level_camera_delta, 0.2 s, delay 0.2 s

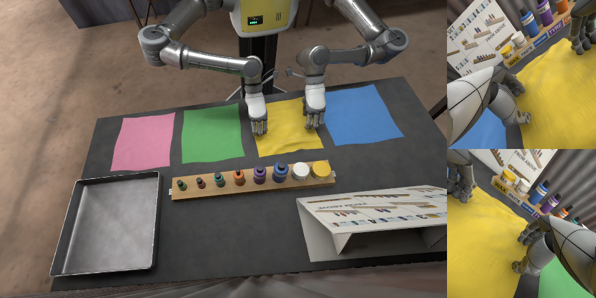R 59 739 518, 0 100 -1, 7 -1 -100, 47, tips 13 19 134, 25 83 135, 6 82 135, -11 84 131. L 244 738 531, 0 100 -2, -7 2 100, 48, tips 13 -19 134, 25 -83 135, 6 -83 135, -12 -83 132. Base. Camera 759, -11 86 49, 99 12 0

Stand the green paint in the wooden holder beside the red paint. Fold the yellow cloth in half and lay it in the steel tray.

R500504499500500500501t499500500i501500500m500500500r500500500 L499505500500500500501t500501500i500500500m500499500r500500500
